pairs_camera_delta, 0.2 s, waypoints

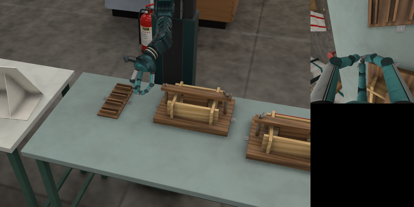R -71 -54 1618, -24 95 20, 70 3 71, 14, tips 0 -16 152, 13 7 151, -13 8 151. Base. Camera 1133, -3 -77 -64

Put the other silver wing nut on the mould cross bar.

position x=+43 y=-27 z=+0 rotation rx=+8.3 ry=-1.5 rz=-4.8 grip=-14 thumb thumb_x=+0 thumb_y=+6 thumb_z=-3 index index_x=-2 index_y=-4 index_z=-2 middle middle_x=+2 middle_y=-5 middle_z=-2 | base forward=+0 left=+0 turn_left=+0.0
